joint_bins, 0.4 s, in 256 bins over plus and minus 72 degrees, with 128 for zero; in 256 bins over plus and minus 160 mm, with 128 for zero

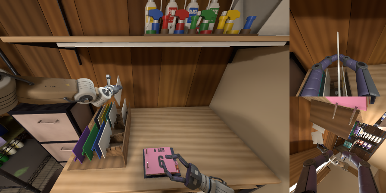R joints 7 48 -63 98 14 36 -74, 328 -118 986, 48 87 10, -82 49 -29, 24, tips 0 -21 146, 0 20 147. L joints 109 17 -126 82 -23 -44 -126, 696 167 1215, 97 -4 -26, -4 -100 2, 0, tips 0 9 145, 0 -5 145. Torso joints 610. Base. Head -2 32. Camera 106 -5 1502, 85 -3 -53, -3 -100 0

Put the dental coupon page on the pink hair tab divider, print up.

123 104 147 109 127 163 178 50 128 128 128 128 128 128 117 163 121 158 209 157 76 0 128 128 128 128 128 128 128 128 128 128 128 128
